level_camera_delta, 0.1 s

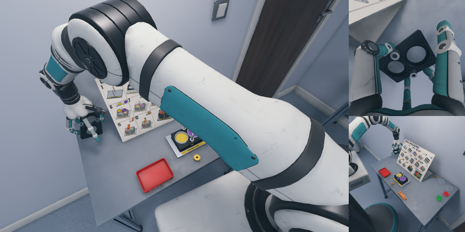R -371 591 429, 0 100 0, -94 0 -34, 89, tips 0 -54 146, 94 -31 143, 30 42 146, -30 43 146, -89 -29 145. Base. Camera 687, 0 78 62, 100 0 0

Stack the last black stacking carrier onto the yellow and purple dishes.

R524483459500510500485t500518496i500500500m496484497r503485497l500500500 B500500500
